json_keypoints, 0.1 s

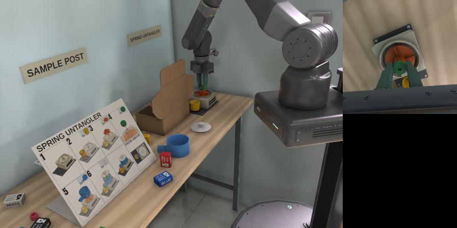R 285 -462 842, 0 0 -100, -55 84 0, 25. Base. Camera 557 774 1321, -8 -89 -44, -99 12 -7
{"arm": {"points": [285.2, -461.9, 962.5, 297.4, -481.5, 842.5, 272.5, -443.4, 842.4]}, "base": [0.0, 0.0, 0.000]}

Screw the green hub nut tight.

{"arm": {"points": [284.2, -461.8, 961.9, 286.6, -481.9, 842.0, 282.7, -442.6, 841.9]}}
